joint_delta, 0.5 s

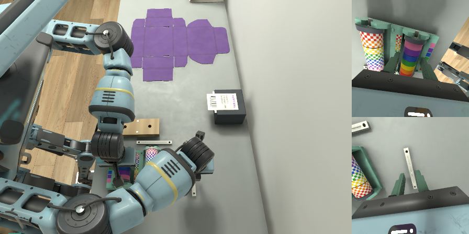R joints 129 22 -114 69 -71 69 -48, 627 -147 51, 0 10 -99, 100 1 0, 28. L joints 129 -11 -104 87 -80 79 6, 392 -126 62, 0 7 -100, -100 0 0, 55. Torso joints 355. Base. Camera 574 -431 882, 0 52 -85, 100 -1 -1

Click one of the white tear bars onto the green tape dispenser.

L546559529547530522602467 B500500500
